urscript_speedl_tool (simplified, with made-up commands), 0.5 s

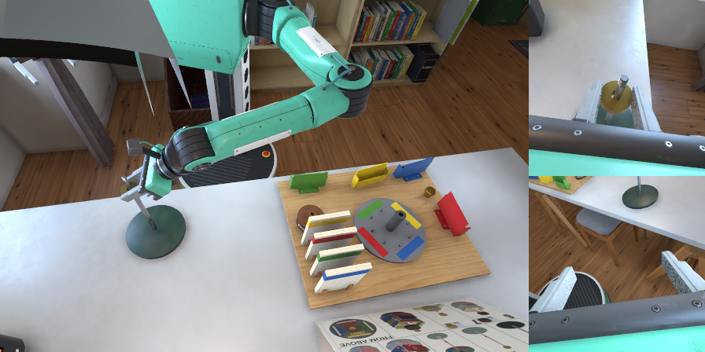R -623 533 775, 68 51 -52, -62 4 -78, 110. L -294 561 370, -81 59 -8, -10 0 99, 37. Base. Camera 790, 3 80 59, 100 -3 0

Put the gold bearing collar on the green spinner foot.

right: speedl(in_tool([0.000, 0.000, 0.000, 0.00, 0.00, 0.00]), a=5)
right: rq_move(0)
left: speedl(in_tool([-0.016, 0.002, 0.011, 0.00, 0.00, 0.00]), a=5)
left: rq_move(255)
set_base([0.000, 0.000, 0.000])
